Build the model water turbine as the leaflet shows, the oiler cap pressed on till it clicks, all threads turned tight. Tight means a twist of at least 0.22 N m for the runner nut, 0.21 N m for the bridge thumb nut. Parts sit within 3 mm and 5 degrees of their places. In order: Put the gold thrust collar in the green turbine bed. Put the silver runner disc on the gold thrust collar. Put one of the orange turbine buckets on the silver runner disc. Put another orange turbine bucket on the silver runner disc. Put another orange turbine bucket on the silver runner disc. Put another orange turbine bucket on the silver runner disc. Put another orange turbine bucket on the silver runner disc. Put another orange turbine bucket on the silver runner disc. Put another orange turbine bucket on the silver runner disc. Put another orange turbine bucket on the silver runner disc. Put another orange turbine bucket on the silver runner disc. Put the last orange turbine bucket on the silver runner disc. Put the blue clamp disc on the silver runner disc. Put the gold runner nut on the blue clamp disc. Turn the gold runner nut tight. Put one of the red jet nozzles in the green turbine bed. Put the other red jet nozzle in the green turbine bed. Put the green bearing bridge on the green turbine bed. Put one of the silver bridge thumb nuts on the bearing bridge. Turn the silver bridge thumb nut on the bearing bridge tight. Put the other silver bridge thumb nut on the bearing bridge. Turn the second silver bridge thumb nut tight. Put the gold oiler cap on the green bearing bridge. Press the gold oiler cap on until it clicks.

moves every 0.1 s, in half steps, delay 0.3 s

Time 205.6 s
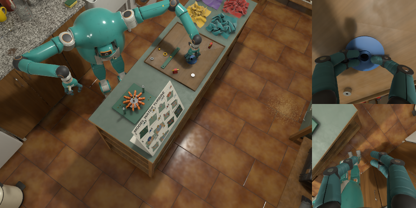C565 R374839424500600500404500474030t500476646i512523647m488523647e303792446 L583878521501600500595499533023t500523629i512483631m488483631e539789573

L448444454t500494498i500506498m500505498
L433454442
L425468435t500493497m500506497
L421476432
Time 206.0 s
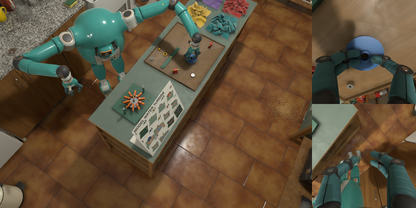C565 R374839424500600500404500474030t500476646i512523647m488523647e303792446 L579870518501600500594499533022t500523630i512483631m488484631e538787576

L422476430
L421478432
L421478432
L421478432e499480444
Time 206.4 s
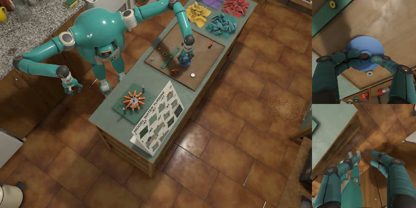C565 R374839424500600500404500474030t500476646i512523647m488523647e303792446 L563863503501600500594499533022t500523630i512484631m488484631e538786570

L421478432e496476439
L421478432
L421480432
L423480433
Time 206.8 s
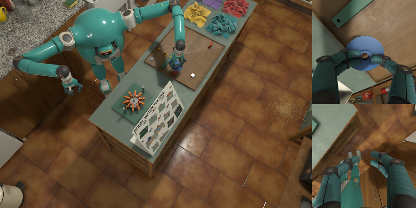C565 R374839424500600500404500474030t500476646i512523647m488523647e303792446 L545858488501600500594499533022t500523630i512484631m488484631e538782558

L421478432
L421478432e476478423
L423478433e471478424
L421478432e467480424
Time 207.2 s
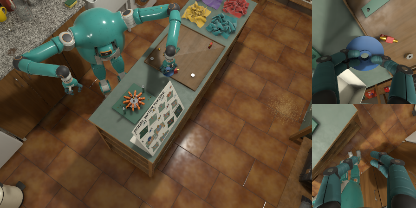C565 R374839424500600500404500474030t500476646i512523647m488523647e303792446 L528854472501600500594499533022t500523630i512484631m488484631e536778543

L423480433
L421482432
L421482432
L420488430
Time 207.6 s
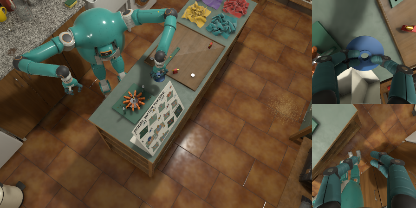C565 R374839424500600500404500474030t500476646i512523647m488523647e303792446 L508848455500600500594500533022t500523630i512484631m488484631e529774526

L420496430
L421500432
L421500432
L423506435
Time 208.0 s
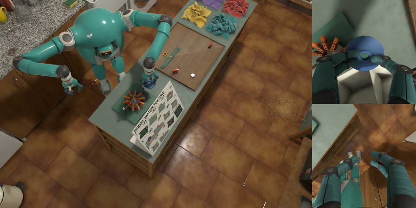C565 R374839424500600500404500474030t500476646i512523647m488523647e303792446 L493846442500600500594500533022t500523630i512484631m488484631e518774508

L430516439
L450534455i500506497m500505498
L472544475
L488542490
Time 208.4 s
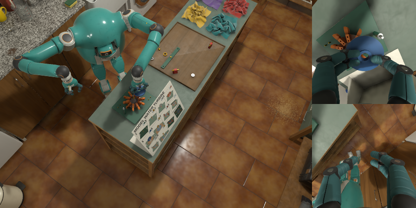C565 R374839424500600500404500474030t500476646i512523647m488523647e303792446 L476847427500600500594500533022t500523630i512484631m488484631e503777493

L499530498
L500514500
L500504500
hold
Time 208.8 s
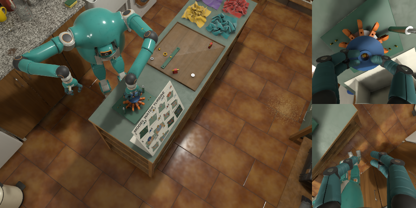C565 R374839424500600500404500474030t500476646i512523647m488523647e303792446 L470856422500600500594500533022t500523631i512484631m488484631e500782489

hold
hold
L500504500504500495500
L499508498508500492500
L497514497
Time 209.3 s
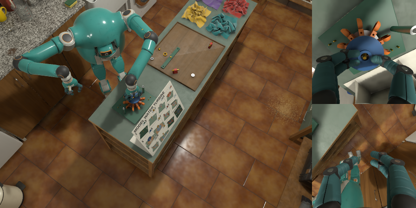C565 R374839424500600500404500474030t500476646i512523647m488523647e303792446 L470857422500600499594500533022t500523631i512484631m488484631e500783489

L498522499
L502526501
L502524501e497504497
L500514500
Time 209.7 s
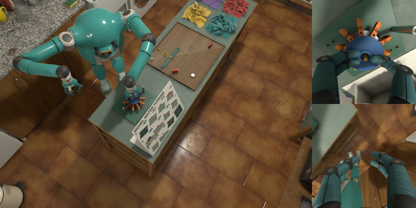C565 R374839424500600500404500474030t500476646i512523647m488523647e303792446 L470861422503600503594496533022t500523631i512484631m488484631e497785487

L498504499
hold
hold
hold
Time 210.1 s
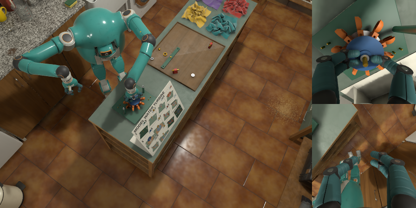C565 R374839424500600500404500474030t500476646i512523647m488523647e303792446 L470864422504600503594496533022t500523630i512484631m488484631e496786486

Lt500496498i500503498m500502499
L500500500t500500501i500501500m500501500
Lt500502500i500498500m500498500
L500496500t500503500i500497500m500497500
L500484500t500505500i500495500m500495500
L500474500t500505500i500492500m500492500
L500482500501500498500t500501499
Lt500499499i500496499
hold
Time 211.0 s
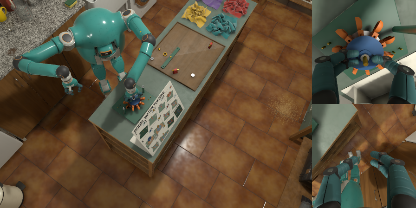C565 R374839424500600500404500474030t500476646i512523647m488523647e303792446 L470861422503600503594496533029t500527631i512480631m488481631e496784487

hold
L503478505t500502500i500497500m500497499
L508458517t500508503i500489506m500489505
L523448544499498502500t500512509i500486510m500486510
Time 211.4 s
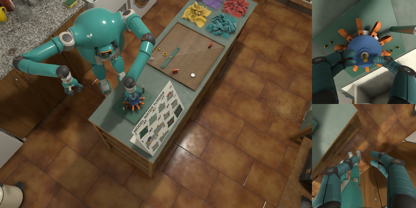C565 R374839424500600500404500474030t500476646i512523647m488523647e303792446 L470860422504600503594495533035t500527630i512475631m488475631e496784487

L537454568499494502500t500511510
L547466584499494502500t500507506
L551484593500494500500
L552500596500494500500
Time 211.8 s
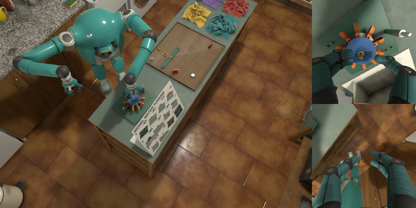C565 R374839424500600500404500474030t500476646i512523647m488523647e303792446 L473852428504600503594496534055t500536636i512463638m488463638e504775495

L550508595
L553512594502496501500
L552512596501494502500
L550512595499494502500
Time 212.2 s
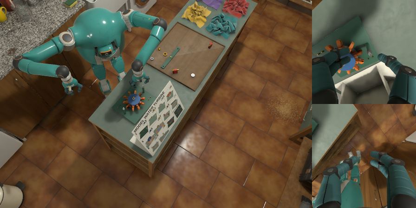C565 R374839424500600500404500474030t500476646i512523647m488523647e303792446 L484849448503600502593496538063t500541640i512460640m488460641e519770513

L550514595500494500500
L551514593500494500500e535508599
L551514593502492501500
L550514595501492502500
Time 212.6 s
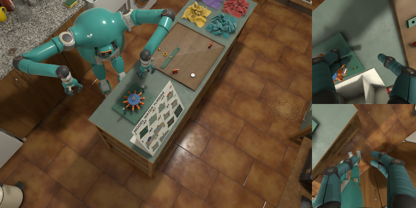C565 R374839424500600500404500474030t500476646i512523647m488523647e303792446 L496851470502600501591498542063t500541639i512460640m488460641e531772534

L552514596499492502500
L550514595500492500500
L551514593500492500500
L551514593500492500500
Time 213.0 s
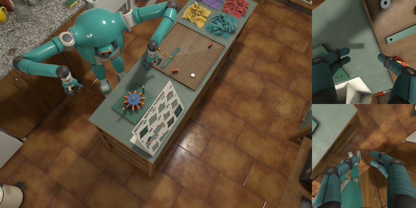C565 R374839424500600500404500474030t500476646i512523647m488523647e303792446 L507854490501600501588499547063t500541639i512460640m488460641e537777559

L551516593500494500500
L550516591502494501500
L547516586502494501500e460552599
L540516573500494500500e459548582
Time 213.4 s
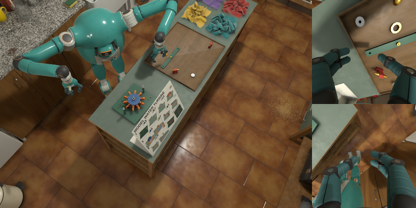C565 R374839424500600500404500474030t500476646i512523647m488523647e303792446 L518858511501600500585500552063t500541639i512460640m488460641e534789587

L530518558e463536565
L519518536500498500500
L511518520
L504512507
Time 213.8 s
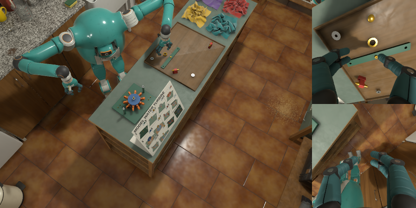C565 R374839424500600500404500474030t500476646i512523647m488523647e303792446 L527861529500600499583500555063t500541639i512460640m488460641e525799605

L502504501
hold
hold
hold
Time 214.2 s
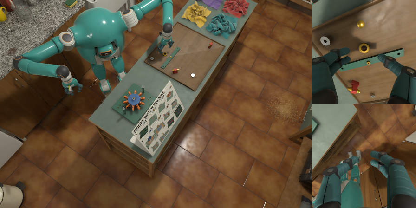C565 R374839424500600500404500474030t500476646i512523647m488523647e303792446 L529864533500600499583500556063t500541639i512460640m488460641e523800608

L500516500t500496495i500505493m500505493
L501534498501498498500t500495493
L501544498i500505493m500504493
L501546498t500498497i500505495m500504495
L501546498i500505497m500504497e509482484
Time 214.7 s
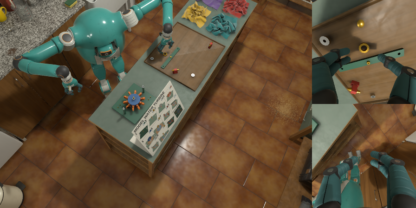C565 R374839424500600500404500474030t500476646i512523647m488523647e303792446 L530867533500600500583500556057t500538637i512464637m488464638e524799607

L500540500t500499499i500504499m500505498e509482482
L500530500t500498497i500505499m500504499e508488488
L501520498t500497498i500505500m500505500e505488489
L500514500t500496499i500505500m500505500e505490491
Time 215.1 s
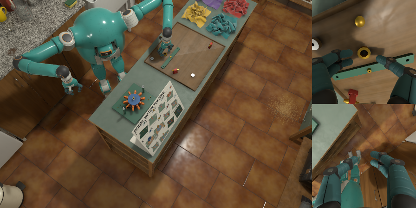C565 R374839424500600500404500474030t500476646i512523647m488523647e303792446 L530877533501600500583499556049t500535632i512470631m488469631e526795603

L500504500t500496500i500505500m500505500e501494496
Li500505500m500505500
Lt500494500i500505500m500505500
Li500505500m500505500
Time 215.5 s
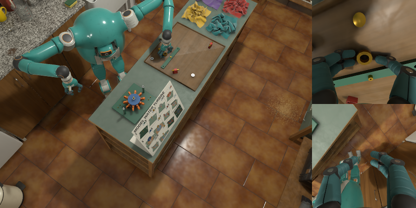C565 R374839424500600500404500474030t500476646i512523647m488523647e303791446 L530880533501600500583499556039t500532630i512475630m488474630e527793602

Lt500495500i500505500m500505500
Lt500496500i500505500m500505500
Lt500501500i500499500m500505500
Lt500499500i500501500m500500499
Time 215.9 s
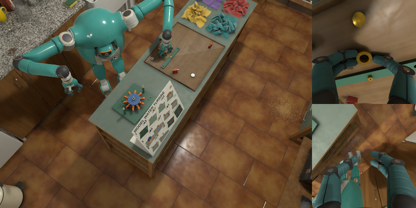C565 R374839424500600500404500474030t500476646i512523647m488523647e303792446 L530881533501600500583499556029t500526629i512481630m488480630e527793602

Lt500497499i500502499m500501499
Lt500494498i500504499m500502499
Lm500503499
R502498499 L500498500t500494498i500506498m500505498
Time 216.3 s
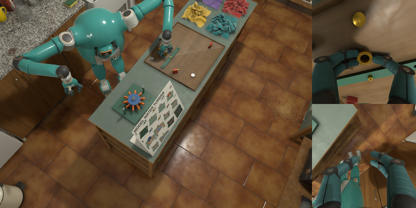C565 R374839424500600500404500474030t500476646i512523647m488523647e303792446 L530881533501600500583499556027t500526629i512481630m488482630e527793602

R519488493496496499500 L498480499
R539476488492492498500 L496460493
R565468489487488496500 L484446469
R587470495479484494500 L469444441
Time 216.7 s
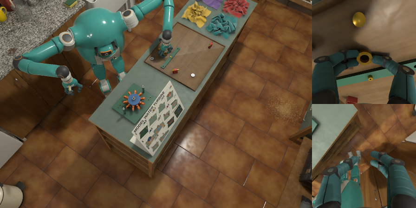C565 R374838423500600500404500473030t500476646i512523647m488523647e305792445 L530880533501600500583499556026t500525629i512482630m488482630e527793602

R601484509474484491500 L459454422
R603502525470488488500 L453466414
R598518538469490485500 L452472412500504500500
R593528547467490485500 L452472412500506500500
